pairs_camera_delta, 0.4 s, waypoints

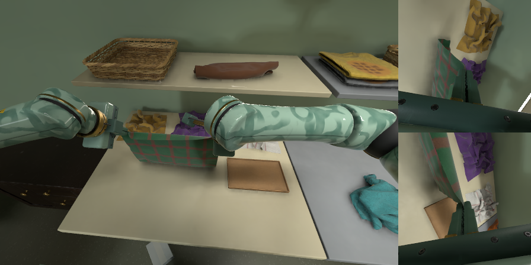R 64 14 468, 5 14 99, 7 -99 14, 2. L -238 -4 484, 5 13 99, 7 -99 13, 2. Base. Head 6 46. Camera 1409, 0 -70 -72

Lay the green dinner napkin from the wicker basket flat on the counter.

R: position x=-8 y=+156 z=+17 rotation rx=-17.8 ry=-0.9 rz=+0.8 grip=+1 | L: position x=-9 y=+157 z=+19 rotation rx=-17.6 ry=-0.9 rz=+1.1 grip=-2
